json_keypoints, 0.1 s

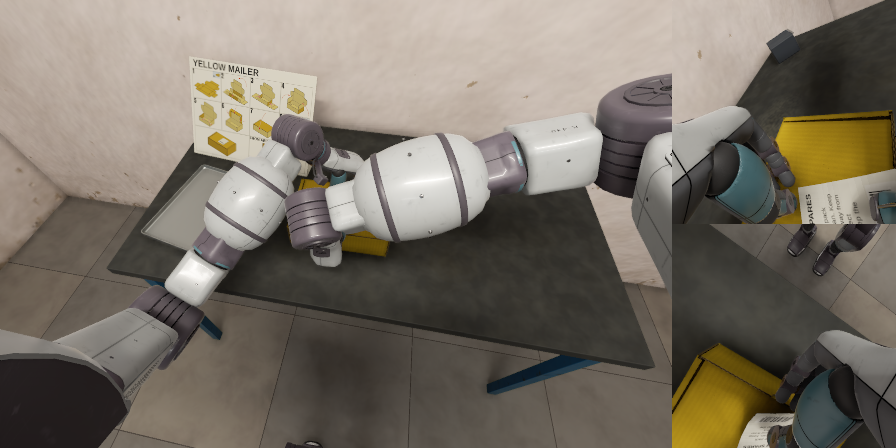R 539 97 912, 87 4 -49, -50 2 -87, 28, tips 22 33 153, 30 82 155, 6 82 154. L 672 95 882, -1 1 -100, -66 75 1, 5, tips 21 -45 153, 30 -71 154, 5 -70 154. Base. Head 11 54. Camera 125 14 1518, 57 12 -81, 20 -98 0
{"right": {"points": [434.5, 92.9, 971.6, 550.7, 96.9, 933.3, 526.7, 97.8, 891.2], "thumb": [21.5, 33.3, 152.9], "index": [29.5, 82.4, 154.7], "middle": [5.6, 81.8, 154.3]}, "left": {"points": [674.0, 94.1, 1002.4, 664.4, 104.1, 882.5, 680.6, 85.6, 882.2], "thumb": [21.2, -45.4, 153.3], "index": [29.7, -70.6, 154.2], "middle": [5.4, -70.2, 154.2]}, "base": [0.0, 0.0, 0.000], "head": [0.200, 0.950]}

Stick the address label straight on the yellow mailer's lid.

{"right": {"points": [435.7, 93.1, 970.6, 551.9, 97.1, 932.1, 527.8, 98.0, 890.1], "thumb": [21.5, 33.5, 152.9], "index": [29.5, 82.1, 154.7], "middle": [5.5, 81.9, 154.4]}, "left": {"points": [674.9, 94.4, 996.5, 663.7, 106.4, 876.8, 682.2, 85.3, 876.2], "index": [29.8, -75.8, 155.6], "middle": [4.9, -72.2, 155.3]}, "base": [0.0, -0.1, 0.000]}
